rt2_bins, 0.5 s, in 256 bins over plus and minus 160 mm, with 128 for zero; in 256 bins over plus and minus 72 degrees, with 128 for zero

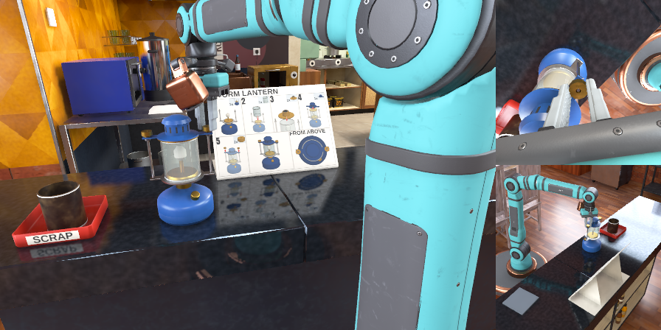R 625 -32 1034, 0 0 -100, -86 -51 0, 23. Camera -83 282 1224, 80 -48 -36, -53 -85 -3

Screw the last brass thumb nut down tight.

0 128 128 128 128 128 28 255
